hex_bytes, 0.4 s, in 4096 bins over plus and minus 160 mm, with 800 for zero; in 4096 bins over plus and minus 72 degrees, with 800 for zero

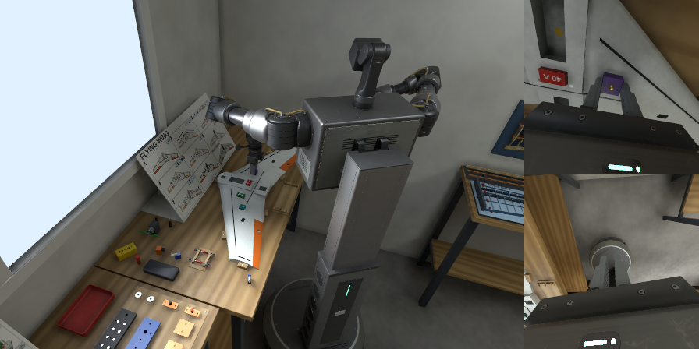R 544 945 1409, 0 100 0, 99 0 -14, 12. L 6 1065 1374, 0 100 0, 31 0 95, 33. Base. Camera 1116, 3 62 78, 100 -4 0

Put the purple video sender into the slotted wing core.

800800800800800800E4B7FF801832800800800FFF800800800
